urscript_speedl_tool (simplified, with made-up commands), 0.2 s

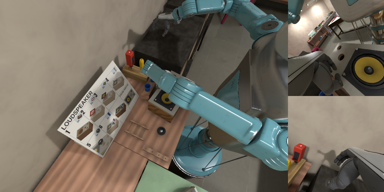R 96 632 828, -26 96 -6, -75 -16 65, 57, tips 15 11 124, 21 82 125, 4 83 125. L 126 787 539, 0 100 0, -84 0 -54, 5, tips 17 -33 107, 18 -61 108, 6 -44 74. Base. Camera 1734, 0 87 50, 100 0 0

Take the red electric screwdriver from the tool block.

right: speedl(in_tool([0.119, -0.043, 0.063, 0.43, -0.42, -0.68]), a=5)
right: rq_move(104)
right: set_thumb([0.000, 0.000, 0.000])
right: set_index([0.000, 0.000, 0.000])
right: set_middle([0.000, 0.000, 0.000])
left: speedl(in_tool([0.000, 0.000, 0.000, 0.00, 0.00, 0.00]), a=5)
left: rq_move(243)
left: set_thumb([0.000, 0.000, 0.000])
left: set_index([0.000, 0.000, 0.000])
left: set_middle([0.000, 0.000, 0.000])
set_base([0.000, 0.000, 0.00])
